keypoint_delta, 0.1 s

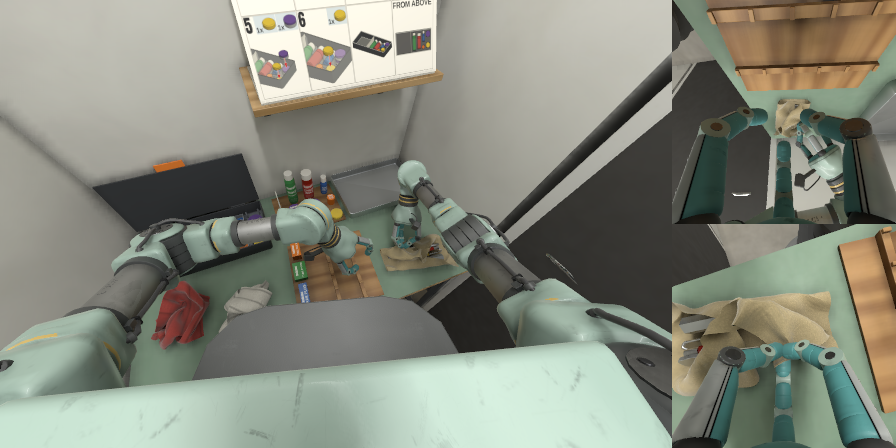R 228 695 396, 1 87 -50, -88 25 41, 0, tips 0 -8 143, 6 2 142, -8 4 142. L 61 597 303, 49 87 11, -61 25 75, 43, tips 0 30 147, 26 -15 147, -26 -15 147. Base. Head -5 55. Camera 1532, 0 82 57, 100 0 0

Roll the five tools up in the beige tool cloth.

R500500500505498497496501502t500514492i482491487m519490487 L500500500503499496497501503t500500500i500500500m500500500 B500500500
